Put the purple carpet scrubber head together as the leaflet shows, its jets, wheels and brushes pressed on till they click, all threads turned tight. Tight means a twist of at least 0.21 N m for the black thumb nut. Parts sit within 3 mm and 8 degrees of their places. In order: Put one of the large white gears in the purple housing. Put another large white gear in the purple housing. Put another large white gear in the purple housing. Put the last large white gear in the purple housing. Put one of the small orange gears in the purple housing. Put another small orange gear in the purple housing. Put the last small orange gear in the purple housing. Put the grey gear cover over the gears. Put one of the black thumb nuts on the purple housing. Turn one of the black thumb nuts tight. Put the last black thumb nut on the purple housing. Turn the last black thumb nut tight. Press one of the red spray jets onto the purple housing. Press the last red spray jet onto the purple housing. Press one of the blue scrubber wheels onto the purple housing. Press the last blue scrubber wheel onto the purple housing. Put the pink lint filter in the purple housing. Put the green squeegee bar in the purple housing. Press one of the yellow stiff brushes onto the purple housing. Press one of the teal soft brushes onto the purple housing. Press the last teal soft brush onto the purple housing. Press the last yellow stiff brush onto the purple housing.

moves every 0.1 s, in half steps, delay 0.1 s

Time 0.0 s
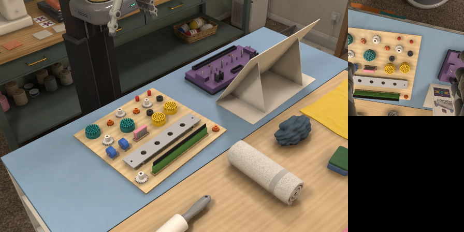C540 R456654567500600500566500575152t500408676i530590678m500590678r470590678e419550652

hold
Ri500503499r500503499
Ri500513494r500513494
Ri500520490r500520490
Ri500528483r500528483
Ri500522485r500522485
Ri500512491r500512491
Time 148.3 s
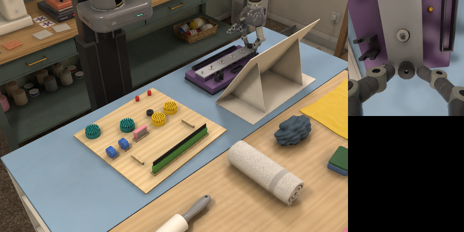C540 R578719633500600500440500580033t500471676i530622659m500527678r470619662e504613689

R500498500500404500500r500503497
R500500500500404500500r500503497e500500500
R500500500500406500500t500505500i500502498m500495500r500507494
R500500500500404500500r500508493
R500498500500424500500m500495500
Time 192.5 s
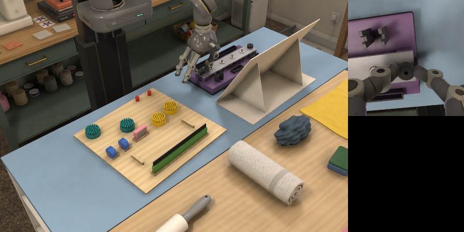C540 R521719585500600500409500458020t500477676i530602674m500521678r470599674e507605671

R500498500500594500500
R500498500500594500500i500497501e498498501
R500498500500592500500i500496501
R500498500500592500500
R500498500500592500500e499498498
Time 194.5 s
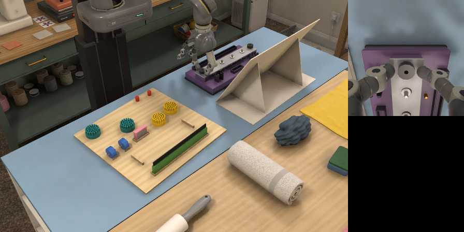C540 R521719585499600500432499573034t500470676i530616664m500528678r470615665e506604671

R500500500500406500500i500506496
R500500500499408498500r500503498e501504502
R500500500501408497500
R498500501500408500500i500501499
R500500500500408500500e501506506
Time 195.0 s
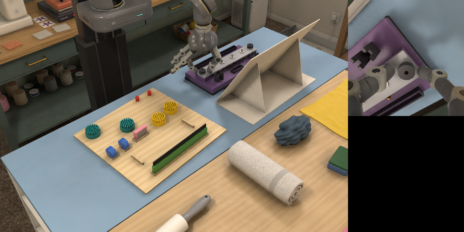C540 R521719585500600500400500492034t500470676i530623658m500528678r470625657e507604671

R500500500500406500500
R500498500500408500500
R500498500500408500500e501502502
R500500500500408500500
R500500500500408500500t500505500m500495500e501506502
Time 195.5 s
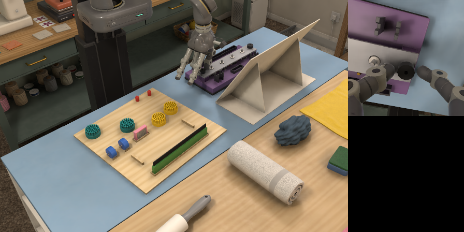C540 R521719585500600500444500417034t500470676i530623659m500528678r470625657e507605672

R497500499502408499500
R497500499502416499500t500505500m500495500
R500500500500450500500t500505500m500495500e502504503
R500500500t500501500m500495500
Rt500504498i500501499m500495498r500499501
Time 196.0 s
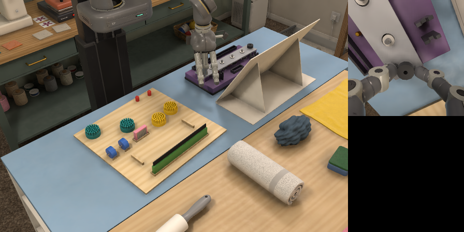C540 R521719585500600501517501401025t500474676i530623659m500523678r470625657e507606672

Rt500508497i500498502m500488495r500495505
Rt500509497i500493506m500488495r500493506
Rt500505498i500491507m500493497r500492507
R498498501500526500500i500491507r500491507
R499498498500564500500i500494505m500493498
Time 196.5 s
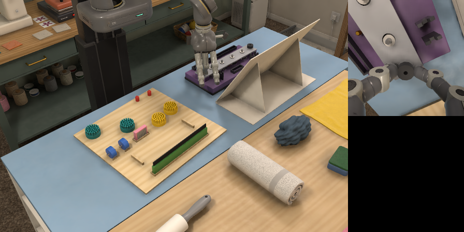C540 R521719585500600500517500401023t500475676i530617664m500522678r470617664e507606672

R499498498500586500500t500506498i500494504m500491497r500495504e499498498
R500498500500592500500t500507498i500496503m500489497r500496502
R498498501500594500500t500509497m500488496r500497502
R498498501500594500500t500510497m500486495e500498500
R500498500500592500500t500511497i500501499m500483494r500502499
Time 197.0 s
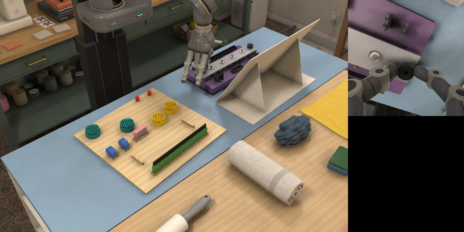C540 R521719585500600500443500418023t500475676i530607671m500522678r470606671e507605672

R500498500500592500500t500511496
R500498500500594500500e498498501
R500498500500594500500i500497502
R501498502500592500500
R500498500500592500500e499498498
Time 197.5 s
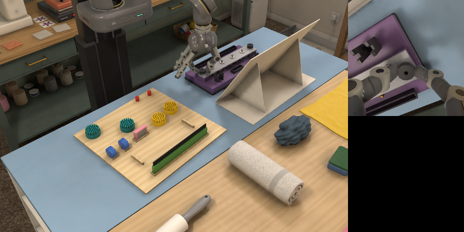C540 R521719585500600500400500495022t500476675i530608670m500522678r470608670e507605671

R500498500500594500500
R501498502500592500500
R501498502500592500500i500501499e500500500
R500498500500594500500
R503498501500594500500i500500499m500483493
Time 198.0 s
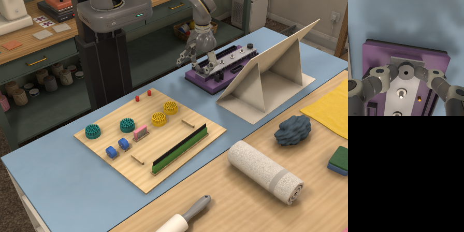C540 R521719585500600500427500568022t500476675i530605672m500522678r470608670e506604671

R503498501500592500500i500497501e500500500
R502498499500592500500t500507498i500498501m500488496
R502498499500594500500t500502499i500501500m500497499
R502498499500584500500t500499500m500501500e500500500
R502498499500520500500t500498500m500502500
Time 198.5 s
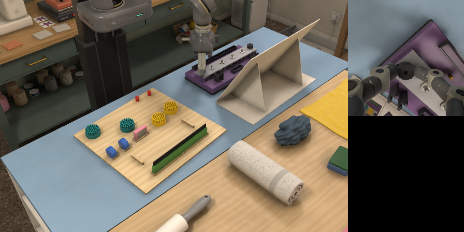C540 R521719585500600500518500598023t500476676i530604672m500522678r470608670e506603671

R502498499500446500500t500497500m500503500
R500500500500412500500t500497500m500503500
R497500499500406500500i500505497m500503500r500504497e501504502
R498500501500408500500t500498500i500512492r500508494
R500500500500408500500i500511492r500509494
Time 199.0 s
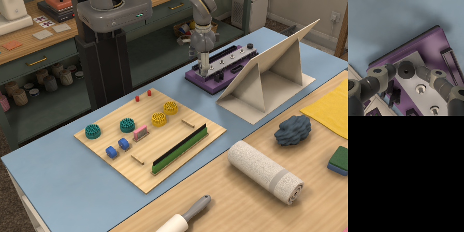C540 R521719585500600500479500598031t500472676i530606671m500526678r470609670e506603671

R500500500500406500500i500508494r500510492e501504502
R500500500500406500500t500499500i500505496r500509493
R500500500500408500500i500506495r500505496e502504503
R500500500502408499500r500505496
R498500501502408499500i500505496r500503497e501502502
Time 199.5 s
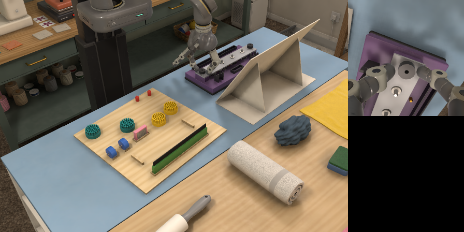C540 R521719585499600500410499544033t500471676i530618663m500527678r470621660e507604671

R500500500499408498500
R500500500499408498500i500505496r500502498
R500498500500406500500i500505496e501504502
R499498498500406500500
R500500500500408500500
